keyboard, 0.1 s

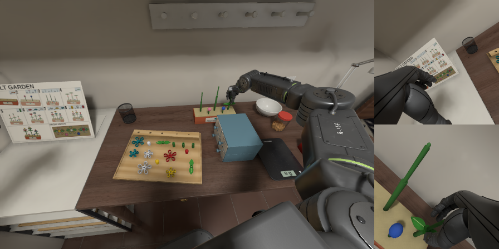R 250 462 646, 0 100 1, -13 -1 99, 28, tips 13 19 105, 20 60 106, 5 60 106, -8 34 55, -18 33 50. L -458 240 179, 0 100 0, 36 0 -93, 81, tips 13 10 103, 18 -89 104, 3 -90 105, -11 -90 102, -24 -88 86. Base. Head -21 46. Camera 593, 0 72 70, 100 0 0

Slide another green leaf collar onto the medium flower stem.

R> r11
